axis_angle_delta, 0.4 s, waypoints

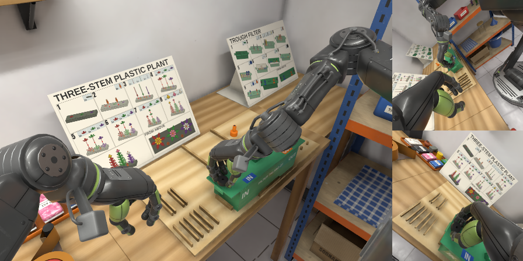R 410 -65 113, 0 0 -100, 99 13 0, 19, tips 15 30 124, 21 66 125, 4 64 126, -13 60 122, -27 61 109. L 387 183 200, -1 0 -100, -1 100 0, 20, tips 15 -30 124, 24 -64 126, 6 -65 126, -10 -40 66, -21 -39 60. Base. Camera 110 300 614, 59 -54 -60, -67 -74 0

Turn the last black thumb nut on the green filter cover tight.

right position: 0.3 0.1 0.0; rotation: -0.01 0.00 -1.00 54.2; gripper: 0.4; thumb: 0.3 1.6 -0.5; index: 0.0 -0.8 -0.2; middle: 0.0 -0.6 -0.2; ring: 0.0 0.0 0.0; little: 0.0 0.0 0.0
left position: 0.1 0.1 0.1; rotation: -0.47 -0.88 0.08 0.1; gripper: 2.0; thumb: 0.0 0.0 0.0; index: 0.0 0.1 0.0; middle: 0.0 0.0 0.0; ring: 0.0 0.0 0.0; little: 0.0 0.0 0.0
base: 0.0 0.0 0.0
